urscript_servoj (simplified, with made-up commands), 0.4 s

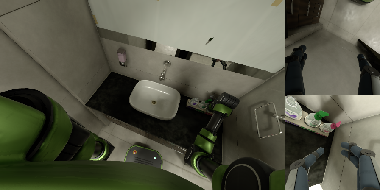R joints 20 8 108 5 -109 49, 537 -438 246, 36 -56 -74, 20 -73 65, 43, tips 0 -30 145, 12 30 146, -12 30 147. L joints 73 -3 103 -35 -106 -66, 134 593 122, 7 19 -98, -98 -19 -10, 126, tips 0 75 145, 12 -74 147, -12 -74 146. Torso joints 814. Base. Camera 99 17 955, 51 13 -85, 24 -97 0
right: servoj([0.3540, 0.1433, 1.8874, 0.0946, -1.9003, 0.8588])
right: rq_move(168)
right: set_thumb([0.000, -0.030, 0.145])
right: set_index([0.012, 0.030, 0.146])
right: set_middle([-0.012, 0.030, 0.147])
left: servoj([1.2714, -0.0601, 1.7952, -0.6170, -1.8553, -1.1453])
left: rq_move(0)
left: set_thumb([0.000, 0.075, 0.145])
left: set_index([0.012, -0.074, 0.147])
left: set_middle([-0.012, -0.074, 0.146])
set_torso([0.814])
set_base([0.000, 0.000, 0.0000])

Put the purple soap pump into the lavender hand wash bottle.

right: servoj([0.4121, -0.0144, 1.9686, -0.1061, -1.9330, 0.1819])
right: rq_move(171)
right: set_thumb([0.000, -0.029, 0.145])
right: set_index([0.012, 0.029, 0.146])
right: set_middle([-0.012, 0.029, 0.147])
left: set_middle([-0.012, -0.075, 0.146])
set_base([0.000, 0.000, 0.0001])
